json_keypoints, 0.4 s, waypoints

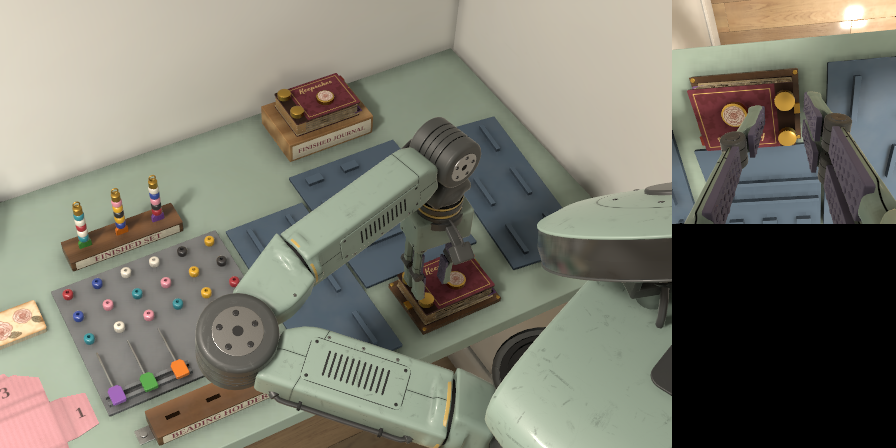R 510 -185 97, 0 0 -100, 45 90 0, 34. Base. Camera -27 692 1328, 42 -52 -74, -76 -64 2
{"arm": {"points": [510.3, -185.1, 216.9, 498.2, -209.6, 97.0, 522.4, -161.0, 96.9]}, "base": [0.0, 0.0, 0.000]}

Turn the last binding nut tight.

{"arm": {"points": [509.9, -185.4, 289.8, 486.4, -232.6, 169.7, 533.7, -137.5, 170.0]}, "base": [-0.1, 0.2, 0.000]}
